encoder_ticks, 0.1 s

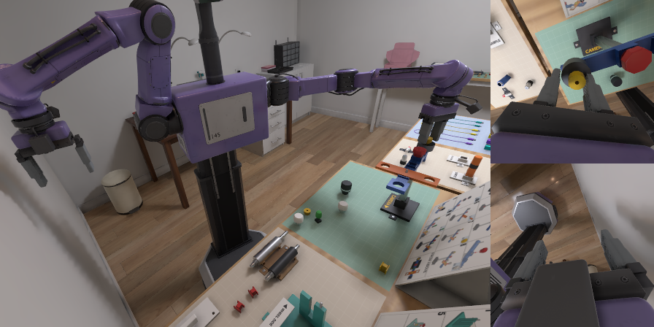R joints 170 -20 -71 128 40 -82 -55, 204 -487 397, 0 0 -100, 0 -100 0, 94. L joints 88 75 101 67 -51 -122 -161, 496 594 263, 0 -3 -100, -25 -97 3, 40. Torso joints 787. Base. Camera 850 -295 682, -77 36 -53, 48 87 -10
3981,1820,1236,3501,2509,1116,1427,94,3052,2903,3198,2806,1472,661,215,40,787,0,0,2048

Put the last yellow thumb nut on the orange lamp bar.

3981,1820,1236,3500,2509,1117,1427,94,3053,2903,3199,2807,1475,657,214,40,787,0,0,2048
